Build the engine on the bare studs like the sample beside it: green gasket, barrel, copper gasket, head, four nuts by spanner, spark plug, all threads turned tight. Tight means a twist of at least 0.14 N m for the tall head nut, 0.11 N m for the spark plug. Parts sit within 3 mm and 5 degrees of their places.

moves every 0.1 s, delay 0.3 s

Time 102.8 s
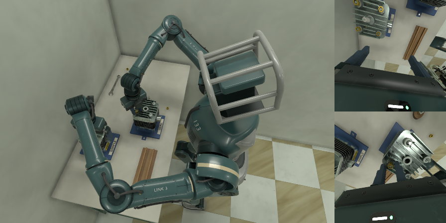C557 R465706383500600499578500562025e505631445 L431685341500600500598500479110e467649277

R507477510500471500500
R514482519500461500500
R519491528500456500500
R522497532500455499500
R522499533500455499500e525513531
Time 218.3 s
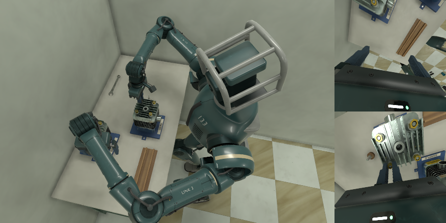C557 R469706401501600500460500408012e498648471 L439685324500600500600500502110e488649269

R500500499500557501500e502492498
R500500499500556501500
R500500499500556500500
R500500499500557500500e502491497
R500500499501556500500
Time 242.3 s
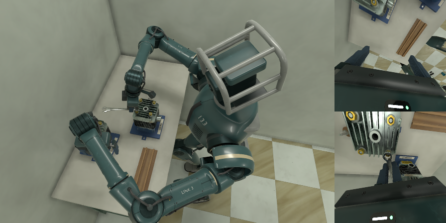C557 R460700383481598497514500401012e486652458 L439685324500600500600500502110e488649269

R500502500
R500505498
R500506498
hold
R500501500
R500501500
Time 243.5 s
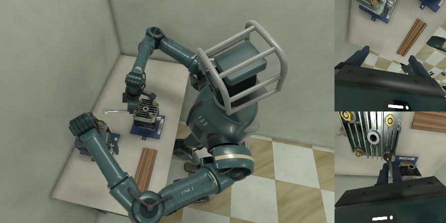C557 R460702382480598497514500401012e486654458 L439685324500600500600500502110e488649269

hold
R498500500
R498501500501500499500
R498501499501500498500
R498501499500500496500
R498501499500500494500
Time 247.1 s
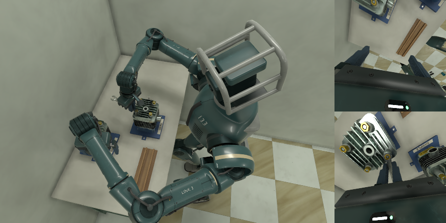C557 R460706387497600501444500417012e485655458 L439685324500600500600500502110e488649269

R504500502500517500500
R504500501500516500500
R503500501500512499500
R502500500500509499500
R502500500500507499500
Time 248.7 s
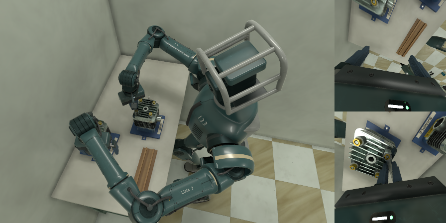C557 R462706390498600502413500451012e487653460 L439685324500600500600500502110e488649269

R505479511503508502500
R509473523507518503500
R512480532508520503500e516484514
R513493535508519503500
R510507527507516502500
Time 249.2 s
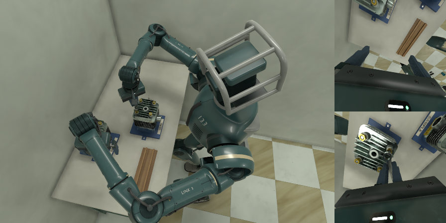C557 R463699393497600506412500453012e488651460 L439685324500600500600500502110e488649269

R506515515506512501500
R503513507
R501507502
R500503500500500500500
hold
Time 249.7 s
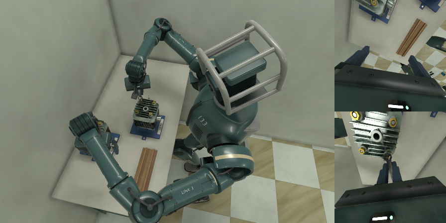C557 R468699406497598519402500482012e494648467 L439685324500600500600500502110e488649269

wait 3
R499501500
R498503500
R497504500501501500500
R498503500
hold
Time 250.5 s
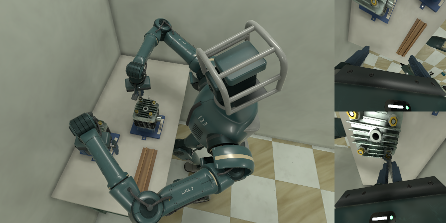C557 R468701407497598519402500482012e494649467 L439685324500600500600500502110e488649269

R501501500
R501501501
hold
R501501501
R501501501
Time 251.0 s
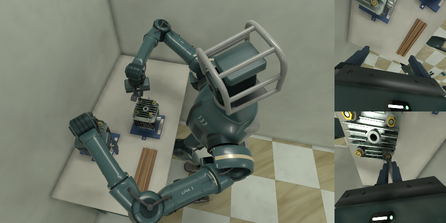C557 R467702406497598520401500483012e494649467 L439685324500600500600500502110e488649269

R501501501
R502501502
R501501502
R500501502
R499501503500500500500
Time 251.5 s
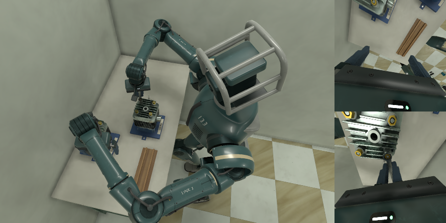C557 R468703407497598520401500483012e494650467 L439685324500600500600500502110e488649269

R499501503498500500500
R499501502496500499500
R499502502495500499500
R499503502493500499500
R499503501493500499500
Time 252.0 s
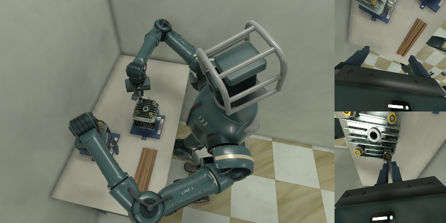C557 R468703408497598518401500483012e495651469 L439685324500600500600500502110e488649269

R499502501495500499500
R500501500497500500500
R500501500498500500500
hold
R500501499499500500500
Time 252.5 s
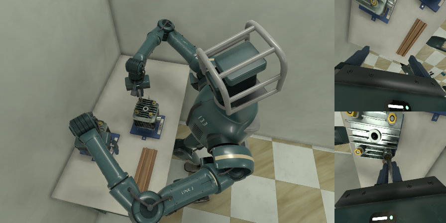C557 R468704408500600506402501483012e499654474 L439685324500600500600500502110e488649269

R500502499
R500502500
R500502500
hold
hold
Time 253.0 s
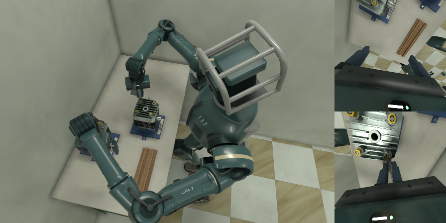C557 R468705408499600503402500483012e499655474 L439685324500600500600500502110e488649269

hold
R502500500500507500500
R503500500500514500500
R504499500500515500500
R504499499500515500500
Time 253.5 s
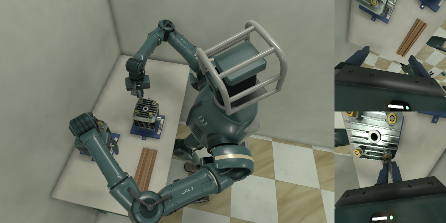C557 R468706408500600503401500484012e499655475 L439685324500600500600500502110e488649269

R504500499500516500500
R504500499500516500500
R503500499500516500500
R503500498500515500500
R503500498500515500500
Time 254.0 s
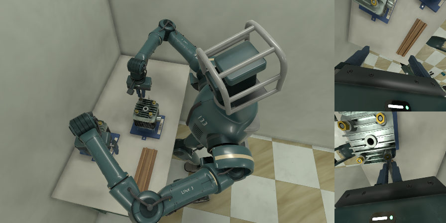C557 R470706408500600503401500514012e500655475 L439685324500600500600500502110e488649269

R503500498500516500500
R503500498500516500500e500495498
R503500497500516500500
R503500497500516500500
R502500497500515500500
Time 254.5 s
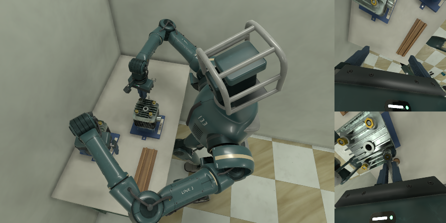C557 R472706407501600503410500543012e500654475 L439685324500600500600500502110e488649269

R502499497501515500500
R502499497501516501500
R502500496500516501500
R502499496500516500500
R502499496500516500500
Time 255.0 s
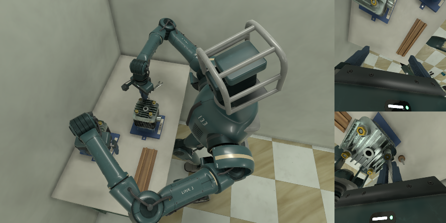C557 R474706406502600502427500568012e500653475 L439685324500600500600500502110e488649269

R501500496500515500500
R500499497500510500500
hold
hold
R499499500500496500500
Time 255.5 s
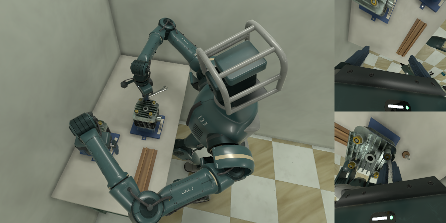C557 R475706404503600502448500585012e500652474 L439685324500600500600500502110e488649269

R498499501500492500500
R498495501500494500500
R500488498500497500500e501492499
R505480490501494498500e495485490
R511475482503490496500
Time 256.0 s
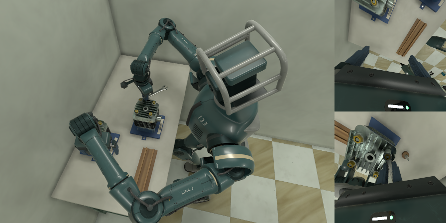C557 R475705405503600502443500582012e500652474 L439685324500600500600500502110e488649269

R516479473505489495500
R519488467505488494500
R518497469505489495500
R515503474504491496500
R510510482503493497500
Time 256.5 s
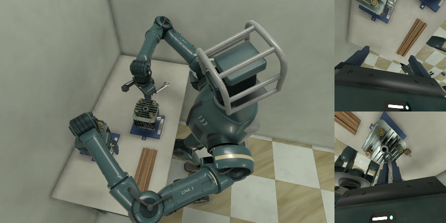C557 R480695395508599508432500573012e495645466 L439685324500600500600500502110e488649269

R506514490502495497500
R503511497501497498500
R501506500
R500503500
hold
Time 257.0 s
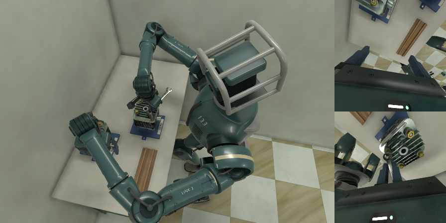C557 R487699385513598516422500563012e486643452 L439685324500600500600500502110e488649269

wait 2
R500501501
R499505501
R499506501
hold
R500501500
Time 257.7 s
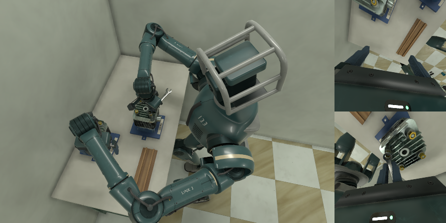C557 R487701385513598516422500562012e485644451 L439685324500600500600500502110e488649269

hold
R500501500
hold
R501501500
R502501500
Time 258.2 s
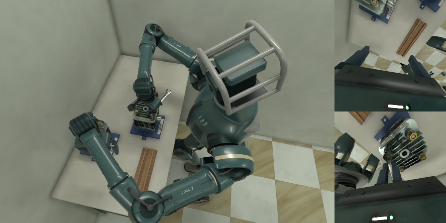C557 R486702385513598516422500562012e485645452 L439685324500600500600500502110e488649269

R503501500500500500500
hold
R502500500
R502500501
R502501502500500500500
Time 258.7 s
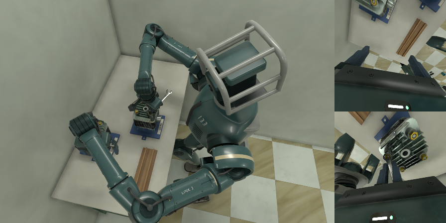C557 R487703385512598516422500562012e485645452 L439685324500600500600500502110e488649269

R502501502498500501500
R501501502497500502500
R501501502496500503500
R501502501495500505500
R501503501494500505500
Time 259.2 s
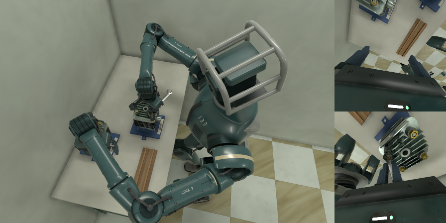C557 R487703386511599513422500563012e486645453 L439685324500600500600500502110e488649269

R500504501495500504500
R500503500497500502500
R500503500499500501500
R500503500
R499502499
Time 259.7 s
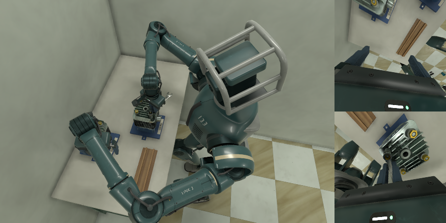C557 R487705386503600503422500563012e489647459 L439685324500600500600500502110e488649269

R499502499
R499502500
R500502499
hold
hold
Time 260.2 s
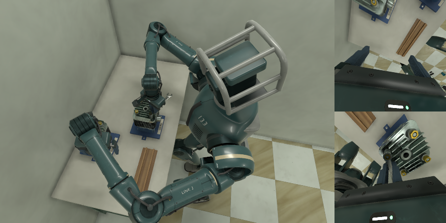C557 R487706386502600503422500562012e489648459 L439685324500600500600500502110e488649269

hold
R501500498499507500500
R502500497499514500500
R502500497500516500500
R502500497500515500500
R502500496500516500500
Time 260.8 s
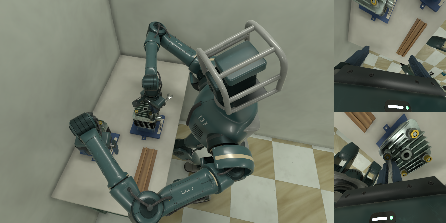C557 R488706385502600502425500566012e489648460 L439685324500600500600500502110e488649269

R501500496500516500500
R501500496500516500500
R501500496500516501500
R501500496500516500500
R500500496500515500500
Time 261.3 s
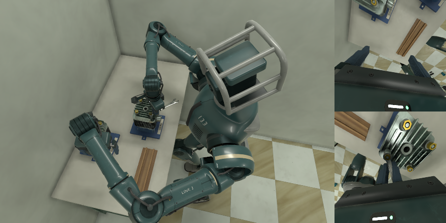C557 R489706384503600502448500585012e488647458 L439685324500600500600500502110e488649269

R500500496500515500500
R500500496499516500500e501494497
R500500496499516500500
R499500496500516501500
R499500496500516501500
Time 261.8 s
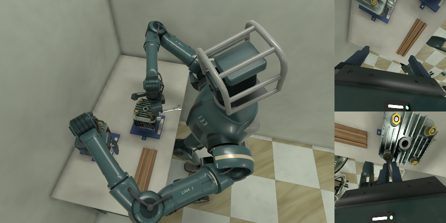C557 R490706382503600501476500597012e488645457 L439685324500600500600500502110e488649269

R499500496500516500500
R499500496500516500500
R498500496500516501500
R498500496500517501500
R498500496500516501500
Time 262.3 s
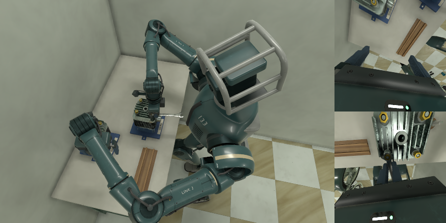C557 R490706380504600500506500600012e488643455 L439685324500600500600500502110e488649269

R498500497500510500500
hold
hold
R499500501500496501500
R499499502500492501500
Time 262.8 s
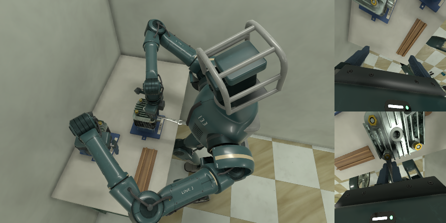C557 R490706378504600499531500595012e487641454 L439685324500600500600500502110e488649269

R499493501500493500500
R498486503500498500500
R494481516499506501500
R488479533500512500500
R485484546500516499500e531502540
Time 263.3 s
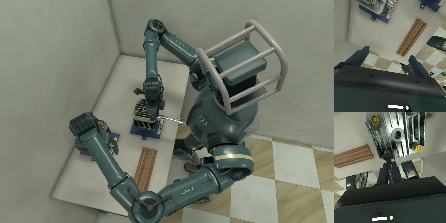C557 R490705379504600499524500597012e488641454 L439685324500600500600500502110e488649269

R483491552500517500500
R482495554500517500500
R481498555501518500500
R479502554501518500500
R477506553501518500500
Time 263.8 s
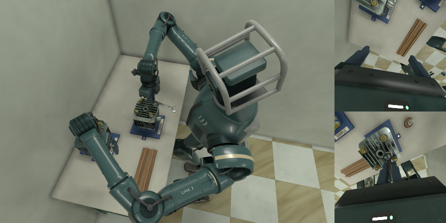C557 R483697397503600497545501589012e501642471 L439685324500600500600500502110e488649269

R474510551501518500500
R472514548501518500500
R470519545501518500500e510510507
R467523543500518500500e504507503
R465526540500518500500e498505500
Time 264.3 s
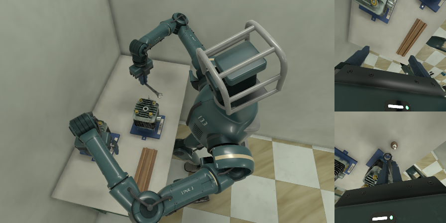C557 R470698426502600497573501568012e517653486 L439685324500600500600500502110e488649269

R465528537501518500500e491506497
R464530533501518501500e485506494
R463533531501518501500
R462535529501518501500
R462536528500518500500
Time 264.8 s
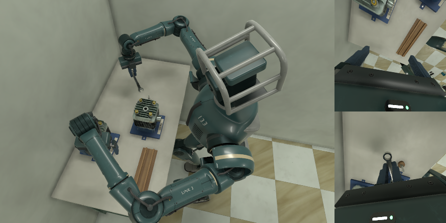C557 R452711450502600496592500538012e518658487 L439685324500600500600500502110e488649269

R464536527500517500500
R465536526501517501500
R469534522501516501500
R474531518501514501500
R480528513501511501500
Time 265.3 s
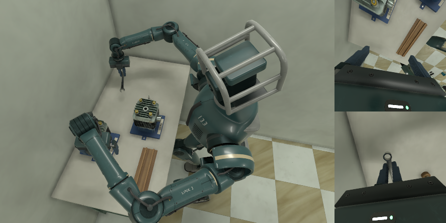C557 R432730466501600496600499505012e505663480 L439685324500600500600500502110e488649269

R486525508500508501500
R492519503500504500500
R497513500
R499507499500500501500
hold
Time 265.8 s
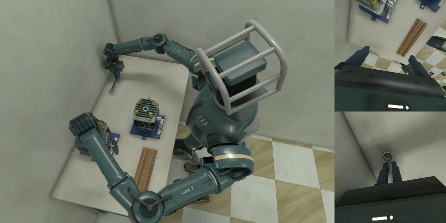C557 R420747476500600497598500480012e492672469 L439685324500600500600500502110e488649269

hold
hold
R500501500
R500503500
R500505499
R500505499
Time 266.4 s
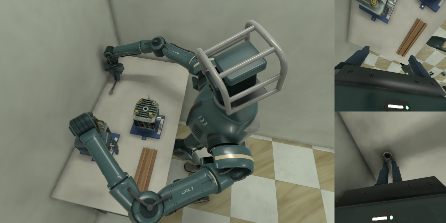C557 R419750476499600497598500479012e491675468 L439685324500600500600500502110e488649269

R500500500
hold
hold
hold
hold
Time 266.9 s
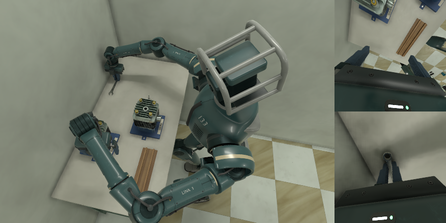C557 R419751476499600497598500479012e491675467 L439685324500600500600500502110e488649269

hold
R500500499500500500516
hold
R500500500
hold
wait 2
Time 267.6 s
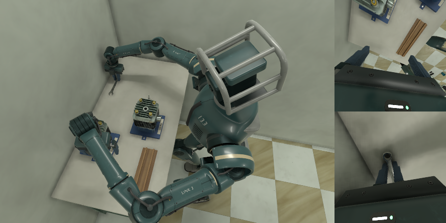C557 R419751476499600497598500479021e491675467 L439685324500600500600500502110e488649269

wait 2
R500494500
R501488500500498500506
R505485498500485500500
R510486495500470499500
R515488492500461500500
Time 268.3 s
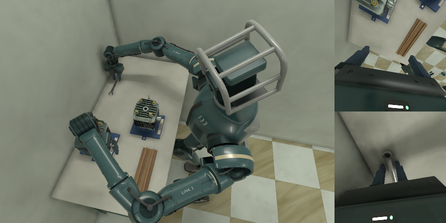C557 R419749476499600497598500479029e491675468 L439685324500600500600500502110e488649269

R519491490500457500500
R521493489500456500500
R522495488500455500500
R522496489500455500500
R522496489499455500500
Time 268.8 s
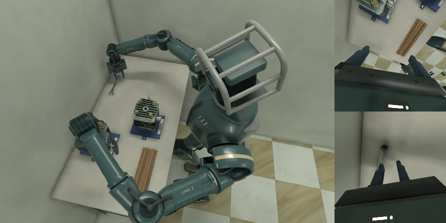C557 R427743472501600498590500543034e498670475 L439685324500600500600500502110e488649269

R522497488499455500500e517495511
R522498488500455500500
R522498489500455500500
R522499489500456500500
R521499488499456500500
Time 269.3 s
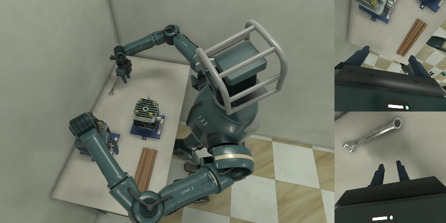C557 R439741465502600499526500597034e508667483 L439685324500600500600500502110e488649269

R521498487499455500500
R521498487500455500500
R521497487500455500500e512497505 Le500501500
R520496486499455499500
R518495484499455499500
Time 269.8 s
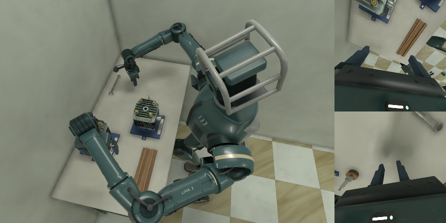C557 R451740459500600501443499582034e517667488 L439685324500600500600500502110e488649269

R517495483499455500500
R515494482499456500500
R514492481499456499500
R511491480500455499500
R507490479500455500500e494494497
